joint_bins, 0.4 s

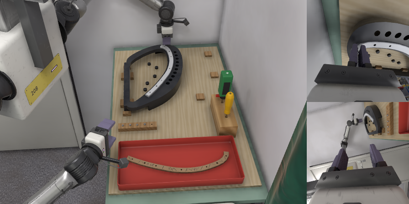R joints 15 44 -34 133 99 -43 43, 344 -69 243, 5 99 -14, -1 -14 -99, 60. L joints 51 96 -84 88 96 -58 12, 305 687 102, 0 0 -100, 37 -93 0, 8. Torso joints 360. Base. Camera 738 -718 1084, -25 68 -69, 95 33 -2

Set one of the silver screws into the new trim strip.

128 128 128 128 128 128 128 162 127 127 127 127 128 130 128 0 128 128 128 128
